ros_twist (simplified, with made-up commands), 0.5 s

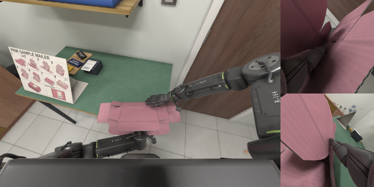R 445 -122 805, 0 2 -100, 22 98 2, 23, tips 45 89 61, 22 121 81, 3 128 86, -15 121 82, -34 104 70. L 368 -30 743, 31 1 -95, -93 23 -30, 27, tips 47 -86 63, 23 -122 80, 3 -130 84, -15 -120 82, -34 -103 72. Base. Head 0 56. Camera 122 -1 1440, 56 0 -83, 0 -100 0

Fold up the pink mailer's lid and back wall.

right_twist: {linear: {x: 0.055, y: 0.001, z: 0.047}, angular: {x: 0.02, y: 0.00, z: -0.01}}
right_gripper: {position: 0.028}
right_thumb: {thumb_x: 0.002, thumb_y: -0.004, thumb_z: 0.002}
right_index: {index_x: 0.000, index_y: 0.000, index_z: 0.000}
right_middle: {middle_x: 0.000, middle_y: 0.000, middle_z: 0.000}
right_ring: {ring_x: 0.000, ring_y: 0.000, ring_z: 0.000}
right_little: {little_x: 0.000, little_y: 0.000, little_z: 0.000}
left_twist: {linear: {x: 0.000, y: 0.000, z: 0.001}, angular: {x: -0.01, y: 0.01, z: 0.01}}
left_gripper: {position: 0.011}
left_thumb: {thumb_x: 0.004, thumb_y: -0.001, thumb_z: -0.003}
left_index: {index_x: -0.001, index_y: 0.002, index_z: 0.002}
left_middle: {middle_x: 0.002, middle_y: 0.004, middle_z: 0.002}
left_ring: {ring_x: 0.001, ring_y: -0.002, ring_z: 0.001}
left_little: {little_x: 0.000, little_y: 0.000, little_z: 0.000}
cmd_vel: {linear: {x: 0.000, y: 0.000}, angular: {z: 0.000}}
head: {pan: 0.00, tilt: 0.00}
